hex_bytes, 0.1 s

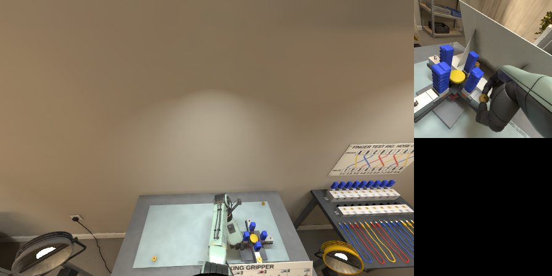R 168 962 333, 17 98 4, 28 0 -96, 8, tips 19 36 130, 25 73 130, 8 54 89, -13 49 79. Base. Camera 1071, 0 60 80, 100 0 0

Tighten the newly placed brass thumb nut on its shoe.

800800800800800800EAE7FA7D88087F9830805800800800800800800800800800
